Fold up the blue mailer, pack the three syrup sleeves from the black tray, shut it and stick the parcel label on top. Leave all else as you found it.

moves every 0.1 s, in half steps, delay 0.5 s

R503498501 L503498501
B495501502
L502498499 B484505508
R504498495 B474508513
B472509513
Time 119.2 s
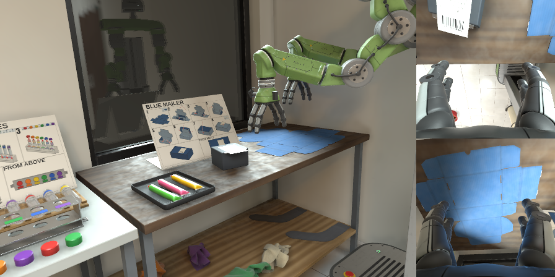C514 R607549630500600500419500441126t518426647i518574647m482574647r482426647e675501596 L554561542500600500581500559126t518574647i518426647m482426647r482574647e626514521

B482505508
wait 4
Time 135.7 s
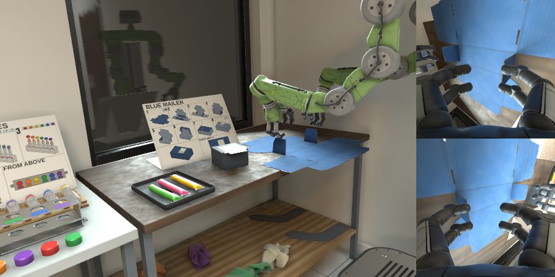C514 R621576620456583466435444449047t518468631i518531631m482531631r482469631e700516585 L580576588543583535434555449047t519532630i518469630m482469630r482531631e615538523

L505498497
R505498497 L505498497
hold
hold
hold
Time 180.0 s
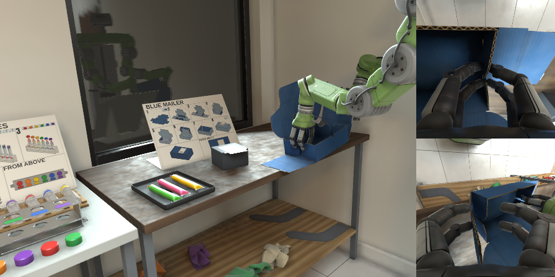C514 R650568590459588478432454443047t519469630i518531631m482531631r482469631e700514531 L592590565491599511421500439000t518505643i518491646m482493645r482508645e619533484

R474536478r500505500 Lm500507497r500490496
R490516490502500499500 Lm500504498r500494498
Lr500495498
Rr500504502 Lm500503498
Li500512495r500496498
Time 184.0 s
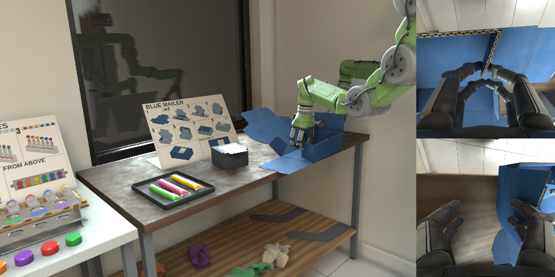C514 R648575619468593480433463436089t519447647i518552647m482551646r482447647e692511559 L592590565491599511421500439000t518504643i518489646m482493645r482506644e620533484

R469536470506500494500t500504500i500498493m500495493r500504499
R476544474508502491500t500504500i500499493m500495493r500505498
R481548479512502489500t500504498i500498493m500496493r500505496
R487546485514502485500t500505496i500498493m500495493r500505493
R490544487515502482500t500506494i500497495m500495495r500504494
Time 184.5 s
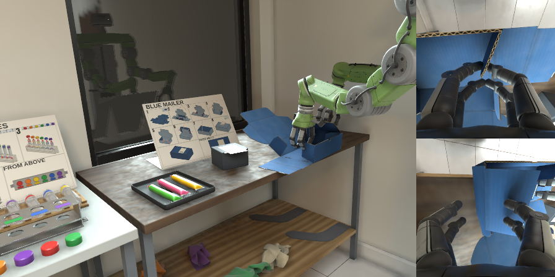C514 R633577606467592478433461437072t519451647i518539645m482542644r482452647e688514550 L592590565491599511421499439000t518504643i518489645m482494645r482506644e620533484

R495548491515502482500t500505493i500495499m500495496r500504493
R499558494514502485500t500505493i500495503m500495500r500504494
R503564498512502484500t500504493m500496502r500504493
R510568501511502482500t500504494r500504494
R512576505511504482500t500504495r500505496
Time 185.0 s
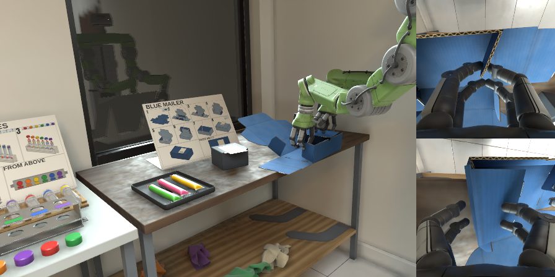C514 R628587601475596487430473434058t519458644i518533629m482534633r482461641e684519544 L592590564491599511421500439000t518504643i518489646m482494645r482506644e619533484

R498508508497500499500t500500501r500500501 L498506508
Rt500498503i500506512
Rt500500502i500506508m500503504r500502499 L499502510
R503510498503500498500t500506496i500501504m500499500r500506497
R506510494t500506496
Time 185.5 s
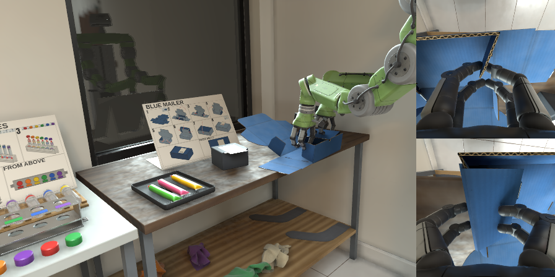C514 R627589600484599498428487432045t519465633i518526619m482527623r482466632e682520542 L592589563491599512421500438000t518503642i518488646m482494645r482506644e619533484

Rt500506496i500496502m500496499r500507498 Lt500493497i500509497m500503499r500497499
Rt500505498m500495499 Lt500498499i500503499m500501500r500499500
Lt500501500i500499500m500499500r500501500
Lt500501500i500499500m500499500r500501500
R504510495 Lt500502501i500499501m500498501r500502501
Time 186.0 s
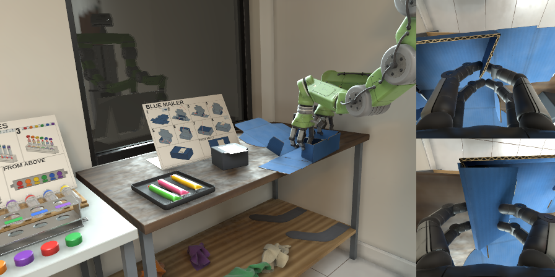C514 R626589602482598495428484432046t519466633i518528627m482528629r482467632e682520542 L592590565491599511421500439000t518503642i518488646m482494645r482506644e619533484

Lt500502501i500498501m500497501r500502501
Lt500519505i500484503m500483504r500517504
Lt500536506i500471503m500468504r500532504
Lt500543505i500462501m500458503r500542503
Lt501540501i500463499m500465501r500535501
L500500500t501535498i500467497m500464498r500537498
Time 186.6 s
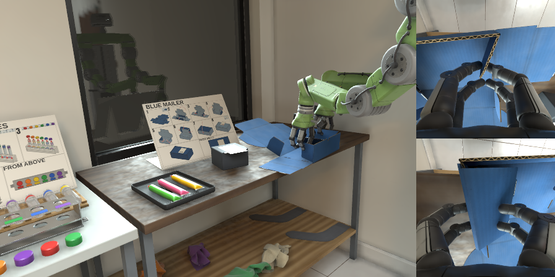C514 R626589602482598495428484432046t519466632i518528627m482527629r482468631e682520542 L592590565491599511421500439002t518505643i518486646m482492645r482508645e619533484

L498510508497494495500i500478497m500475497r500525497
L496524516491488492500t500512498i500487498m500483497r500517497
L495532524489486488500
Rt500504499i500495501 L495532524488486486500t500503499r500503499
L498536513492490491500r500502499
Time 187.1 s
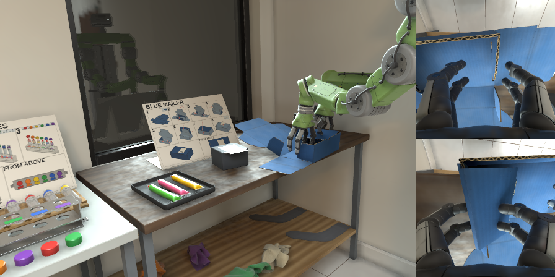C514 R626589602482598495428484432046t519466632i518528627m482527629r482468631e682520542 L592590565491599511421499439084t518550650i518450650m482453650r482547650e619533484

L501540502m500499499
L504542491
L505538488500500500500t500499500
L505542485t499497501i500499500
Lm500499500r500498501
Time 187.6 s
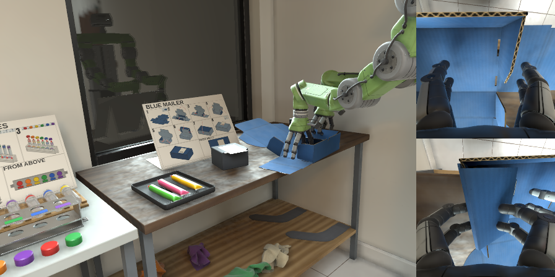C514 R626589602482598495428484432045t519466632i518528627m482527629r482468631e682520542 L591596569498600502427500432126t519573648i518427647m482427647r482573647e615527494

Lt499496501i500499499
hold
Rm500499500r500505499 Lt499495502
R503500510491498505500t500502500i500498501r500502500 Lr500497501
R506486522483494514500t500500501i500500501m500501500r500500501 Lt499494502
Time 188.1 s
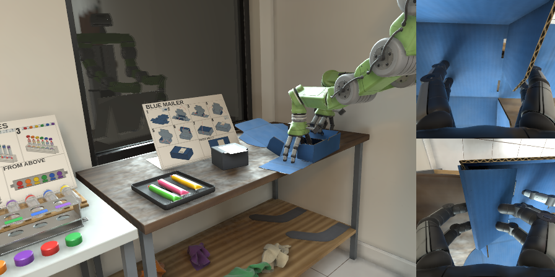C514 R626589602482598496428484432045t519466632i518527627m482525629r482468632e681520542 L592600570500600502428501430126t519577646i518426647m482427647r482575646e614525497

R513468531480492518500t500498502i500501499r500498502 Lt499494503i500501501
R523456535484494516500t500497502i500502500m500503500r500497503 Lt499493503r500497502
R533456537488498511500t500496503i500503502m500503500r500497504
R540464542492500509500t500495505i500506507m500506502r500495506 Lt499492503r500496502
R546474548t500491512i500513517m500515516r500493511
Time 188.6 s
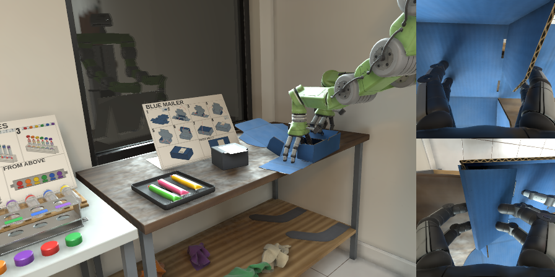C514 R627588602481598493429482432045t519467632i518527628m482525629r482468632e681519544 L592600570499600502429500430126t519576645i518425646m482426647r482575646e614525497

R551482553t500490510i500513515m500518517r500487510 Lt499492503
R552492555501500497500t500487506i500515510m500520513r500484507 Lt499491503i500502501
R552500555502500496500t499489502i500514505m500514505
R551508553502500496500i500511502 Li500502502
R550510552504500495500 Lt499490504i500503502r500496502
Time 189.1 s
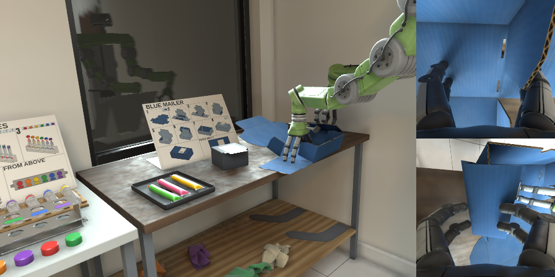C514 R633579610469593480435464433052t519462636i518530630m482528629r482464637e685513554 L592600570499600501429500430126t519576646i518425646m482426646r482575646e614525497

R546498548508500493500t500499499m500502500 Lm500501501
R540484542508502491500
R519462533513502486500i500501500
R498444524516502484500 Lt499489503r500495501
R484444516514502485500 Li500504501m500501500
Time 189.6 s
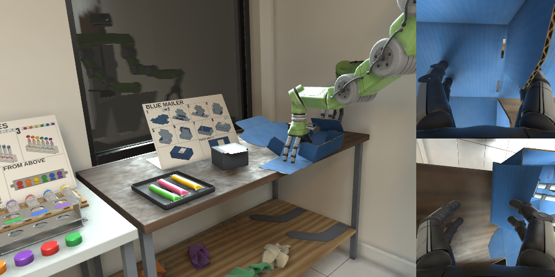C514 R647577624469593480435464433091t518446647i518552647m482553647r482446647e689508564 L591600570499600501429500430126t519576646i518425646m482425646r482575647e614525497

R483456510511502487500
R487476505507500492500 L506542487t499488504m500502500
R493492504 Li500505502
hold
Li500506503m500503501r500495502
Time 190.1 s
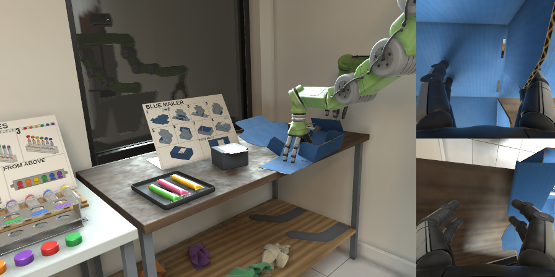C514 R655570634477597489432476431094t518445646i518555646m482555647r482445647e690504567 L591600570499600501429500430126t519576646i518425647m482425647r482575647e614525497

R497502502
Lt499487504
Lt499487505i500506503m500503502
Lt499486505i500507503r500495503
hold
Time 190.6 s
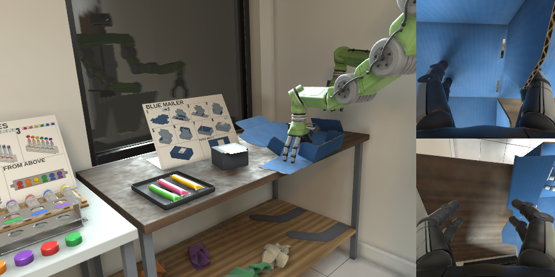C514 R654564635483598495430485430094t518445646i518555646m482555647r482445647e688502566 L591600570499600501429500430126t519575646i518424646m482425646r482574646e614525497

R496506505
Lt499486505i500507503
R497504502 Lm500504501r500495502
Lt499485505i500508503
hold
R492502493
R475504468502500496500 Lt499485504
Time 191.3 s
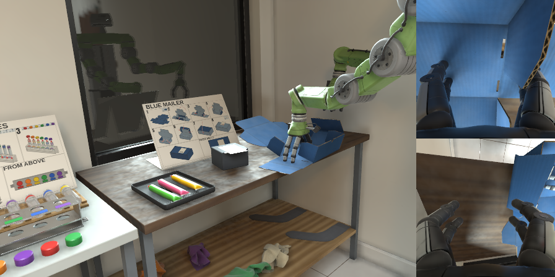C514 R653564635483598495430484430094t518445646i518555647m482555647r482445647e688502566 L591600570499600501429500430126t518575646i518425646m482425647r482574647e614525497

R456506444504500495500
R448506433507500496500 Lt499484504i500509503r500494501
R447510436507500496500
R447520440506502494500 Lm500504502
R453534453505502493500
R473548476505500493500 Lt499484505i500510504r500495502
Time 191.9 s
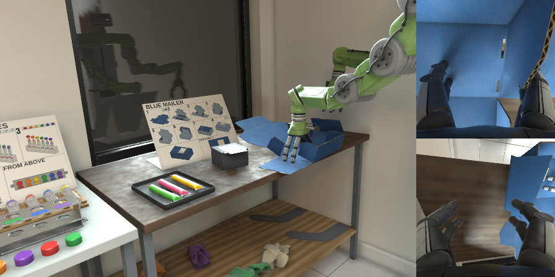C514 R650564631484599496430486430094t518445646i518555647m482555647r482445647e687503564 L591600570499600501429500430126t518575646i518425646m482426646r482574647e614525497

R496552500504500495500 Li500511504
R520540523504500495500 Lm500505502
R536524539
R542512545503500498500 Lt499483505i500511504
R541510543505502497500 Li500512504m500505502
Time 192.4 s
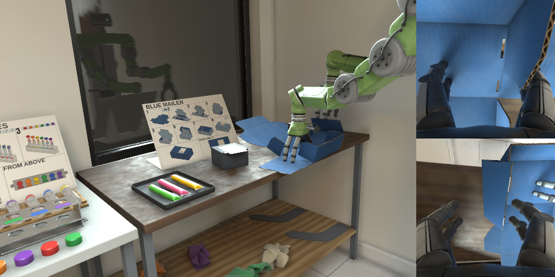C514 R638569616489599503429494430094t518445646i518555646m482555647r482445647e683511549 L591600570499600501429500430126t518575646i518424646m482425646r482574646e614525497

R540510542504502495500
R536514539502500496500
R533520537 Lt499482505m500506502
R530526531 Li500513505r500495503
R525530527 Lm500506503
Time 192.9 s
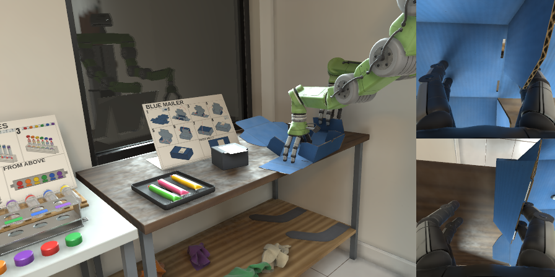C514 R646577623493600506429499430094t518445646i518555646m482555647r482445647e684514551 L591600570499600501429500430126t518575646i518425646m482425646r482574646e614525497

R519528521
R510518513
R497504502 Lt499482505i500513504
R480484486i500498501 Lt499481505
R468466472i500499500
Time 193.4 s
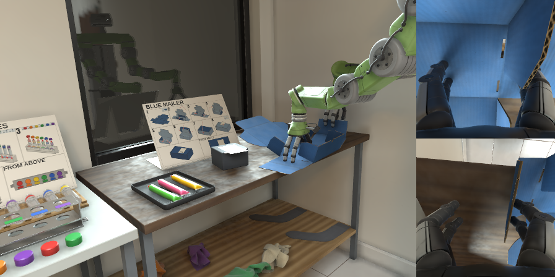C514 R655581632494600507428501430095t518445646i518556646m482555647r482445647e687514557 L591600570499600501429500430126t518575646i518425646m482426646r482574647e614525497

R462456466 Lm500506502
R464452470 Lt500481506i500514505
R470448476
R478446482499500498500 Lm500506502
R484454488 Lm500506501r500495501
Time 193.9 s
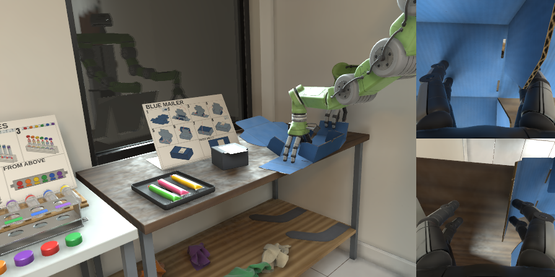C514 R655581632494600508428501430094t518445646i518555647m482555647r482445647e687514557 L591600570499600501429500430126t518575646i518425646m482426647r482574647e614525497

R491466496 Li500514504
R496484500
hold
R497502502 Lm500505502
Li500515505
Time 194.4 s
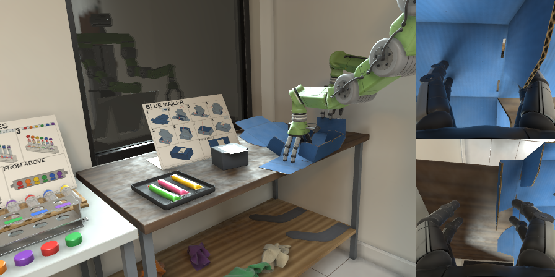C514 R648568625495599509428502430094t518445646i518555646m482555647r482445647e685511552 L591600570499600501428500430126t518575647i518425647m482426647r482574647e614525497

Rt500512500i500488500m500488500r500512500
Rt500524500i500481500m500481500r500519500
Ri500481500m500481500r500519500 Lr500495502
Ri500485500m500485500r500515500
Lm500505503
hold
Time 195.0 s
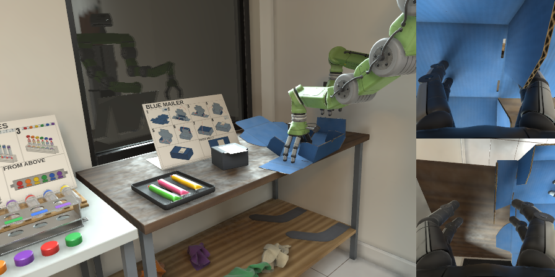C514 R647564625495600508428502430094t518445646i518555646m482555647r482445647e685509552 L591600570499600501428500430126t518575647i518425646m482426646r482574646e614525497

Lt499482505i500516505
Lm500505502
hold
hold
R455504494507500508500 Lm500504502
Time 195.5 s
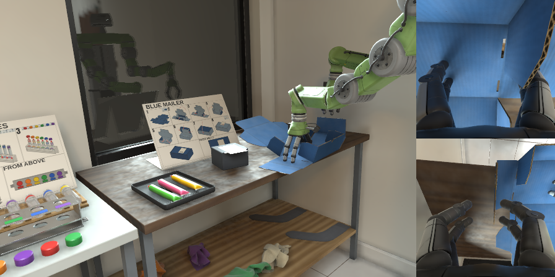C514 R647564625495600508428502430048t518469646i518533647m482533647r482467647e685509552 L591600570499600501428500430126t518575647i518425646m482426646r482574646e614525497

R410504485514500517500
R389506479518500520500
R390510485518500520500 Li500516506
R399532500519500521500
R410552517520500523500 Lm500504501
R433566527517500518500 Li500516505
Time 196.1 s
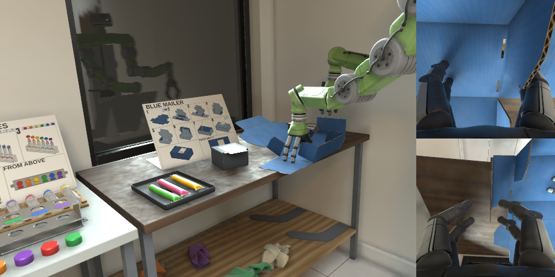C514 R642564624491599511428501430047t518469646i518531647m482531647r482469647e684510551 L591600570499600501429500430126t518575647i518426646m482426647r482574646e614525497

R452570530512500514500 Lt500483505
R470568524509500508500 Lm500504501r500495503
R484560516
R493540508
R497522506 Li500516504r500495502
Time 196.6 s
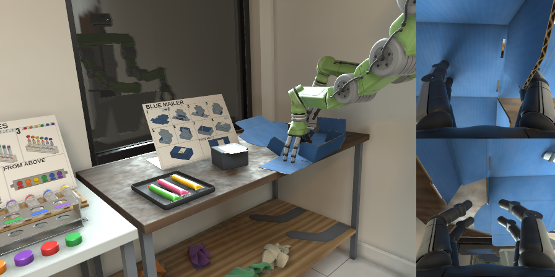C514 R616571623474593527428500431046t518469646i518531647m482531647r482469647e678516545 L591600570499600501429500430126t518574647i518426647m482426647r482574647e614525497

hold
hold
Lm500503501
Lr500494501
Rt500510500i500492500m500491500r500508500 Li500516505
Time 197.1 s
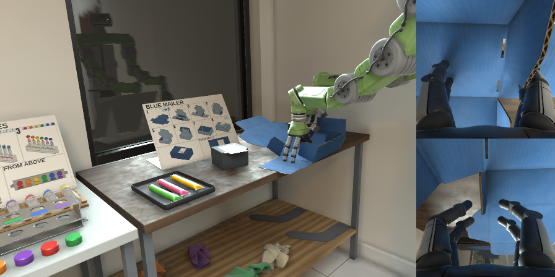C514 R610585628470590532428500431046t518469646i518531647m482531647r482469647e675520547 L591600570499600501428500430126t519575647i518426647m482427647r482574647e614525497

Rt500515500i500489500m500487499r500513499
Ri500489500m500487499r500513499 Lt499483504
Ri500490500m500487498r500513498 Lr500495502
Ri500494500m500487498r500513498
Rm500488498r500513498
Rm500489497r500512497
Rm500492498 Lt499483505
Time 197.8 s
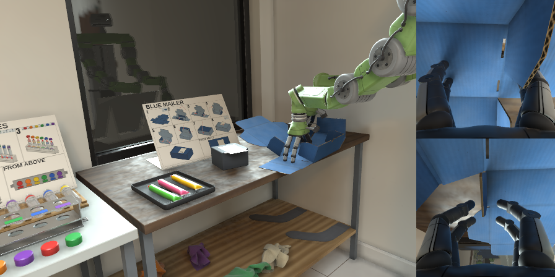C514 R610585628470590532428500431033t518477647i518526647m482525647r482475647e675520548 L591600570499600501428500430126t519575647i518426646m482426646r482574646e614525497

Rm500495499 Lr500495502
Li500516506m500503502
hold
hold
R508508491
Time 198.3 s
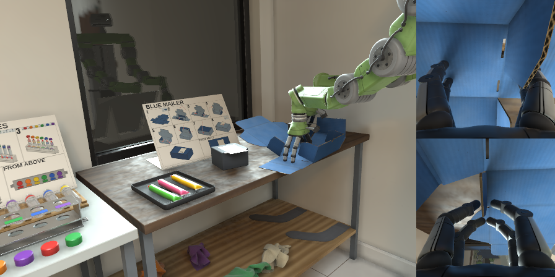C514 R610585628470590532428500431017t518484646i518517647m482507644r482493644e675520548 L591600570499600501428500430126t518575646i518426646m482426646r482574646e614525497

R521512481 Lm500503501r500496502
R527504475502500503500 Lt499483506
R525490474506500506500 Li500516505
R526492469506500506500m500495497r500505498
R526496469506500506500m500492496r500507497
R526500469506502506500m500491495r500509497 Li500516504m500502501r500496502
